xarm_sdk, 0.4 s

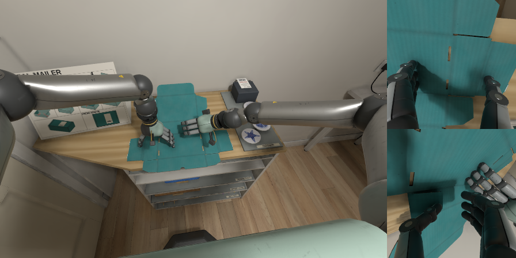R 603 -58 58, 43 67 -60, -54 73 43, 38, tips 0 -28 144, 23 27 146, 0 27 146, -23 27 146. L 560 100 18, 0 1 -100, 1 100 1, 126, tips 0 76 145, 23 -74 147, 0 -74 146, -23 -74 146. Base. Head -8 50. Camera 131 -11 609, 64 -9 -77, -14 -99 0
right.set_servo_cartesian([603.5, -57.5, 58.1, 144.3, 42.8, -169.4])
right.set_gripper_position(255)
right.move_thumb(0.0, -28.2, 144.2)
right.move_index(23.0, 27.2, 146.3)
right.move_middle(0.0, 27.3, 146.3)
right.move_ring(-23.0, 27.3, 146.3)
left.set_servo_cartesian([560.5, 100.3, 18.0, 179.5, 0.1, 179.2])
left.set_gripper_position(850)
left.move_thumb(0.0, 75.7, 144.8)
left.move_index(23.0, -74.3, 146.6)
left.move_middle(0.0, -74.3, 146.5)
left.move_ring(-23.0, -74.3, 146.3)
base.move(0.0, 0.0, 0.0)
head.move(-8.1, 49.9)

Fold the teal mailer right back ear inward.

right.set_servo_cartesian([585.3, -88.3, 89.2, 144.3, 42.9, -169.5])
right.set_gripper_position(258)
right.move_thumb(0.0, -28.9, 145.1)
right.move_index(23.0, 28.1, 146.4)
right.move_middle(0.0, 28.1, 146.4)
right.move_ring(-23.0, 28.1, 146.4)
left.set_servo_cartesian([559.4, 101.0, 11.6, 177.4, 0.3, 179.4])
left.move_thumb(0.0, 75.3, 145.1)
left.move_index(23.0, -72.9, 147.2)
left.move_middle(0.0, -72.4, 147.3)
left.move_ring(-23.0, -71.9, 146.8)
head.move(-8.0, 49.9)
